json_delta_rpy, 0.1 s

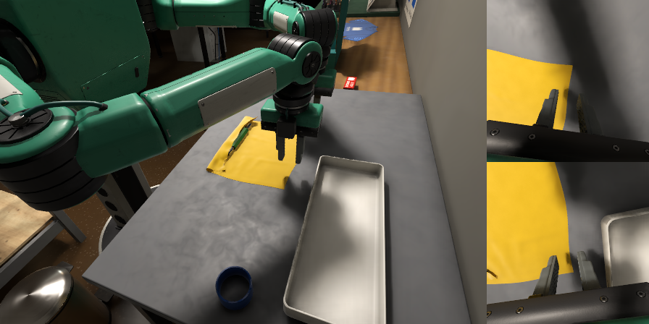R 657 -68 55, -1 0 -100, 100 1 -1, 28. L 658 91 59, -1 -1 -100, 100 1 -1, 28. Camera 767 -495 417, -36 67 -65, 92 39 -10

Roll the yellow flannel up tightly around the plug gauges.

{"right": {"position": {"x": -1.3, "y": -1.6, "z": -9.9}, "rotation": {"roll": 0.1, "pitch": 0.4, "yaw": 0.0}}, "left": {"position": {"x": -0.7, "y": -1.6, "z": -9.9}, "rotation": {"roll": -0.1, "pitch": 0.5, "yaw": 0.0}}}
